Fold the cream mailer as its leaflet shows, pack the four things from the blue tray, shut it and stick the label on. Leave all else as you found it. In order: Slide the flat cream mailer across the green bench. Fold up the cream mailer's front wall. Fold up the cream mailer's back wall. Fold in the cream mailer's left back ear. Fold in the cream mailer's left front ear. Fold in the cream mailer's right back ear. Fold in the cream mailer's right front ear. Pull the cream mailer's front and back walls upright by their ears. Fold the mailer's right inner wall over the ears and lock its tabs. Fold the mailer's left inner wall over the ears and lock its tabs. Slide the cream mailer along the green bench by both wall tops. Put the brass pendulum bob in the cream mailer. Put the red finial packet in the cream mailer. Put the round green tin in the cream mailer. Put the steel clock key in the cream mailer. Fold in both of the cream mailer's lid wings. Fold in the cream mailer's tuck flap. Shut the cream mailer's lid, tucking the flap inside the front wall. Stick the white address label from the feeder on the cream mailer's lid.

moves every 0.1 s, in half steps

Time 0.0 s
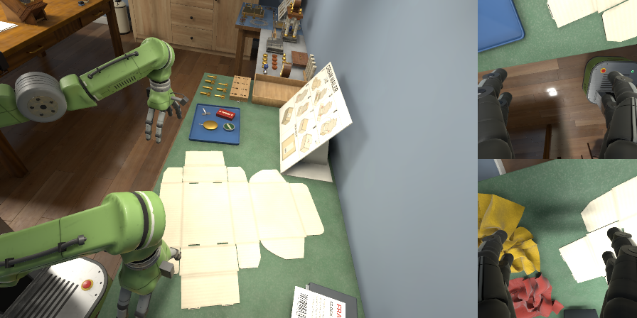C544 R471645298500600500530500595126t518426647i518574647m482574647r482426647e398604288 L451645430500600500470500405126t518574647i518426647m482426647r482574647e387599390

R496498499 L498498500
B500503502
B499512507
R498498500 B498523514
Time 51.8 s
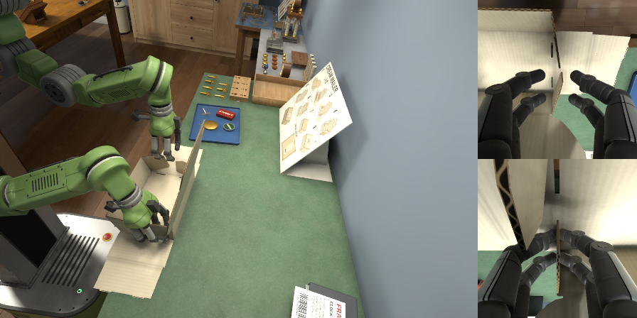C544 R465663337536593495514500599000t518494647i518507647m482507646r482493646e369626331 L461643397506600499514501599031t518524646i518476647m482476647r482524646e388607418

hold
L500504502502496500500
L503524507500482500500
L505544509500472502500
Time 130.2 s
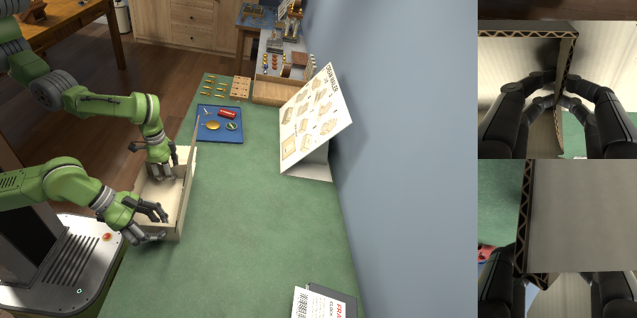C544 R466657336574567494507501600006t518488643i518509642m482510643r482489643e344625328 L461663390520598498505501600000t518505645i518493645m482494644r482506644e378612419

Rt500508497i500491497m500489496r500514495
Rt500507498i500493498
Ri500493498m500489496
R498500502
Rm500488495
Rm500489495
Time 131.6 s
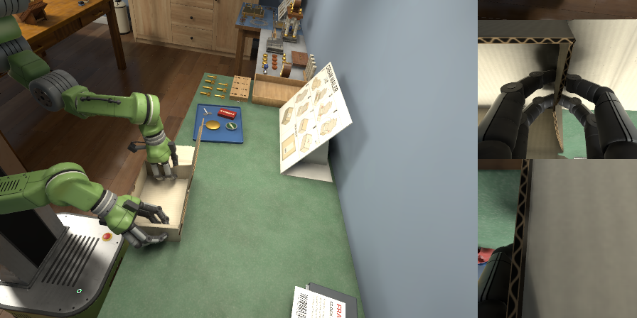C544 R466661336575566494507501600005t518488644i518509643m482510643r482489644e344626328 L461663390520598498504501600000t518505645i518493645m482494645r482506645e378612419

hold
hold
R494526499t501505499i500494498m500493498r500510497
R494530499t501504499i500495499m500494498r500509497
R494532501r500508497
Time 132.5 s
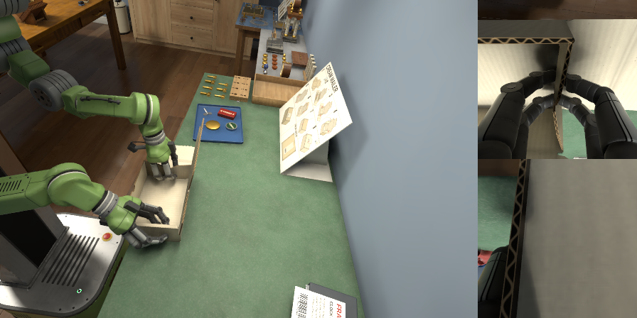C544 R466662336574567494507501600005t518487644i518508643m482510643r482489644e344626328 L461663390520598498504501600000t518505645i518493645m482494645r482506645e378612419

Ri500497499
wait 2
R496530499
R496532499
R496534499
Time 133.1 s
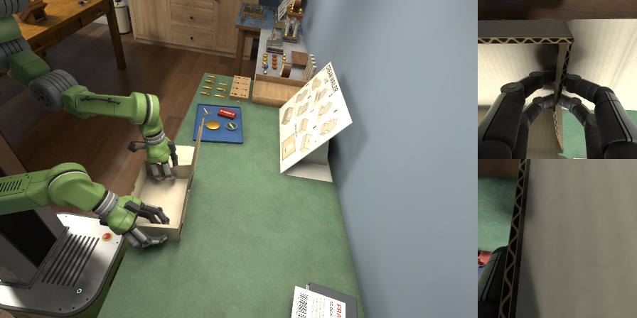C544 R466662336573568494507501600006t518487645i518509643m482510644r482489644e345626328 L461663390520598498504501600000t518505645i518493645m482494644r482506645e378612419

hold
hold
R496518497
R496508497
R496502499m500495498r500508498
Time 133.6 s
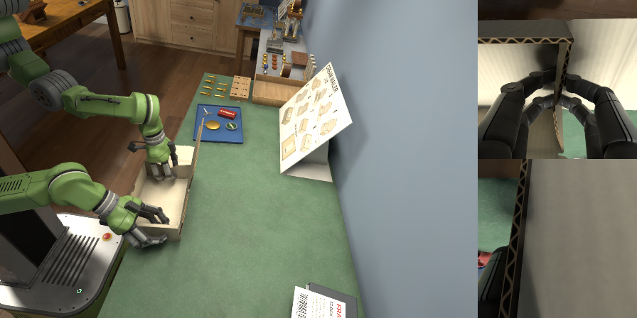C544 R466662336573569494507501600006t518487645i518509643m482510644r482489644e345626328 L461663390520598498504501600000t518505645i518493645m482494644r482506644e378613419

R496500499t500502499i500497499m500496498r500506498
Rt500501499i500499499m500499499r500502499
Rt500499500i500501500m500501500r500500499
Rt500499500i500501500m500501500r500499500
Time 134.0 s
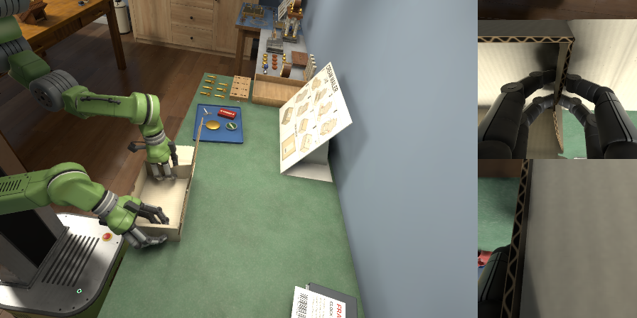C544 R466662336573568494507501600008t518486645i518510644m482511644r482487645e344626328 L461663390520598498505501600000t518505645i518493646m482494644r482506644e378612419

Rt500498500i500502500m500502500r500499500
Rt500498500i500502500m500503500r500498500
Rt500494500i500507501m500507501r500494500
Rt500490501i500514502m500513502r500488501 L500502500
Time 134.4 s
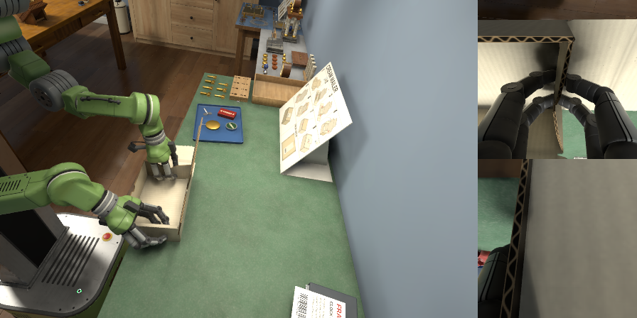C544 R466662336573568494507501600012t518484645i518512644m482513644r482485645e344626328 L461663390520598498505501600000t518505645i518493646m482494644r482506644e378612419

Rt500491501i500513502m500512502r500489502
Rt500494501i500510502m500509502r500492502
Rm500505501r500496501
Rt501498500i500504501
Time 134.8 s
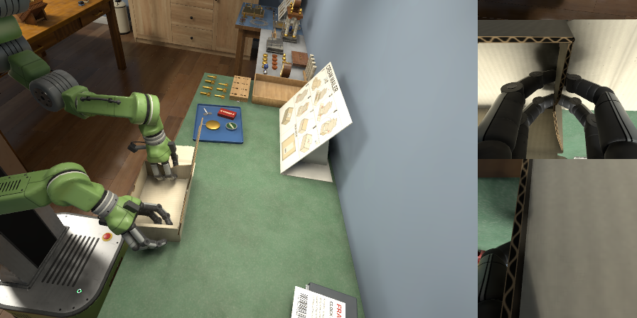C544 R466662336573568494507501600035t518473646i518525646m482526647r482474647e344626328 L461663390520598498505501600000t518505645i518493646m482494644r482506644e378612419

Ri500504501
Rr500499500
Ri500504501
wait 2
R502472498501496520500
R502440498503494543500i500503500
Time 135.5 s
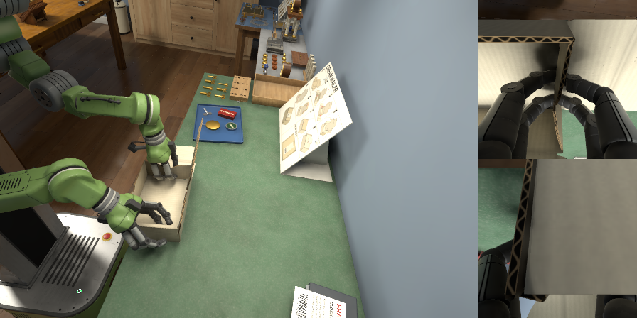C544 R466658336566575496506501600041t519472646i518529647m482528647r482472647e347625329 L461663390520598498505501600000t518505645i518493646m482494644r482506644e378612419

R500420502503494553500i500501500
R493420503502496559500i500499500m500499500r500501500
R490422509506496562500t500503500i500493499m500494499r500506499
R487430518510496561500t500501501i500497500m500498500r500502500 Lt500478487i500534478m500536474r500463473
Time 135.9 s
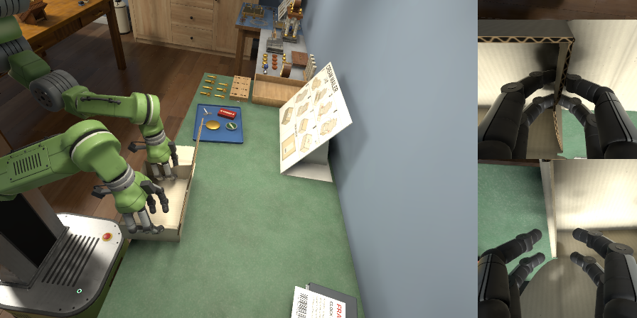C544 R463643338530595501503498600037t519473646i518527647m482525646r482475646e370612331 L461663390520598498505501600000t518505645i518493646m482494644r482506644e378612419

R484454544518496552500t500504500i500495500m500497500r500504500 Lt500492496i500513494m500514493r500486493
R484484568527496543500t500505499i500492498m500492498r500508498 Lt500501500i500500501m500500501r500500501
R486520571525496531500t500517494i500475491m500475491r500525491 Lt500501500i500499500m500499500r500501500
R491550555519498519500t500503500i500497500m500497500r500503500 Lt500501500i500499500m500499500r500501500
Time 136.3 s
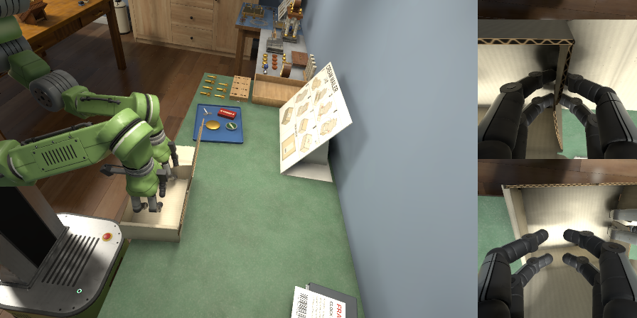C544 R460643351503598517502483598010t519485643i518511642m482510642r482490642e383599332 L461663390520598498505501600001t518508645i518491646m482492646r482508646e378613419

R494574537t500500502i500501503m500501503r500499503 Lt500501499i500498499m500499499r500501499
R496584524t500498503i500504504 Lt500506500i500494500m500495500r500505500
R498576514t500503501 Lt500514501i500486500m500486501r500514501
R497560506t500504499i500493498m500493498r500507498 Lt500515501i500485500m500485501r500516501
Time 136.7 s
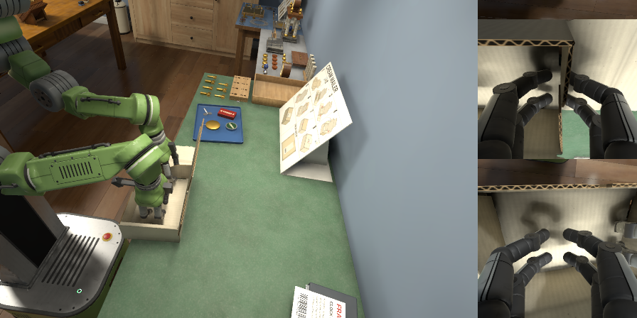C544 R459660356500598520503480598015t519484646i518515646m482515647r482485647e383606334 L462664390520598498505501600019t518518646i518482646m482483646r482517646e377613419

R498548502t500511495i500484493m500483493r500517493 Li500488501r500511501
R498540500t500501500i500501500m500501500r500499500 L498494502i500495500
R498524500 L497470508501498506500i500499500
Rt500493504i500509504m500508503 L497444516502498514500
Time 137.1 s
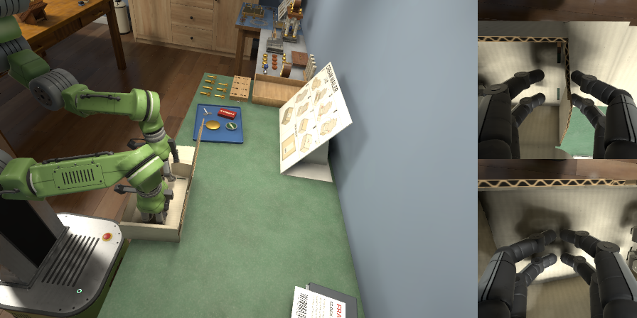C544 R460665356501598520503480598005t519491643i518513645m482513646r482491644e383609334 L461659391518598499504501600033t518525646i518475646m482475646r482525647e378611419

Rt499491505r500492504 L498424514501498520500
Rt499490505r500492504 L494418513498496522500t500502500i500498500m500498500r500502500
Rt499489505r500491504 L486430532480498513500e505468519
Rt499488505r500490504e498506500 L478450559455502503500t500503500i500497500m500497500r500504500e472506544
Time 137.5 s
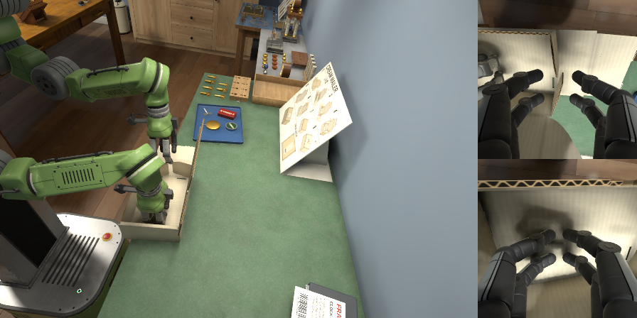C544 R460665357501598520503480598008t519491644i518515647m482515646r482490645e383609334 L458644397507599488503512599037t518527646i518473646m482474646r482526647e383602420

Rt499487506r500489504 L472476581438502496500t500503500i500497500m500497500
Rt499486506r500488504 L469496590428502494500t500503500i500497500m500497500r500503500
Rt499485505r500488504 L468508592424502493500t500504500i500496500m500496500r500504500
Rt499485505r500488503 L468516592426502492500
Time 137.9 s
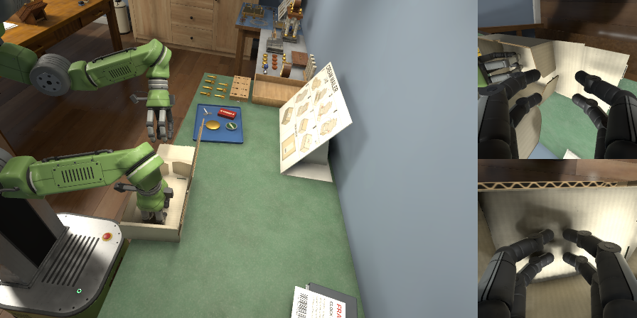C544 R460664357501598520503480598011t519488646i518515647m482515646r482487646e383608334 L451643415511579440506560580045t518531646i518469646m482470646r482530647e373607430

Rt499485505 L464530591435500489500t500503500i500497500m500497500r500503500
Rt499485505r500488503 L463546589447498487500
Rt499484505 L462560581464496488500
Rt499483505r500489504 L461572573476496488500
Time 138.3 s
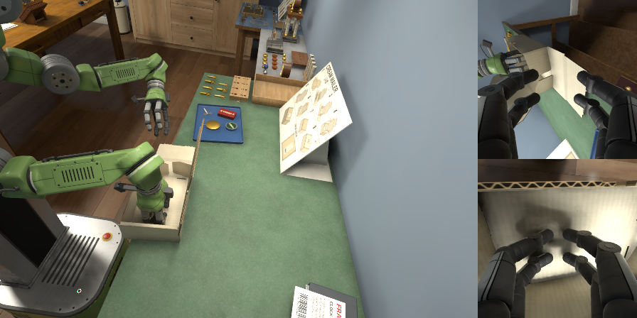C544 R460664357501598520503480598011t519488646i518515647m482515646r482486646e383608334 L443653433519551416512584554049t518533646i518467646m482468646r482532647e372610438

Rt499483505r500489504 L466582559484496489500
Rt499482505r500489504 L474590544489496492500
L488602522495498495500
Rt499482505 L500606500
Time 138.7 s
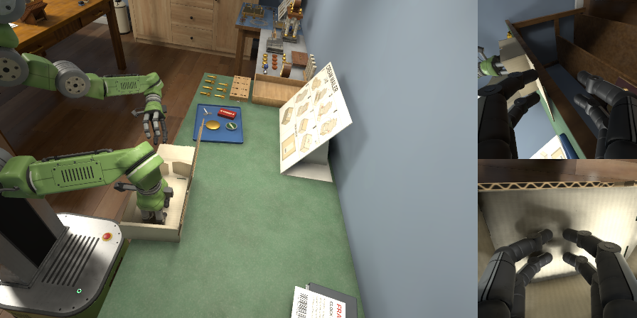C544 R460664357501598520503480598012t518487646i518515647m482515646r482485646e383608334 L439673441523541412517587546049t518533646i518467646m482467646r482533647e374618444

L508594479
Rt499482504 L512578464
L517550450
Rt499482504 L519522446
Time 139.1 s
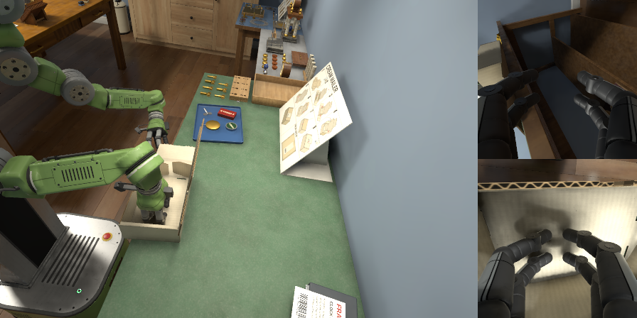C544 R460664357501598520503480598013t518486646i518515647m482515646r482485646e383608334 L442686433523542412517587546049t518533646i518467646m482467646r482533647e376624444

L512506464
L505502485
hold
hold
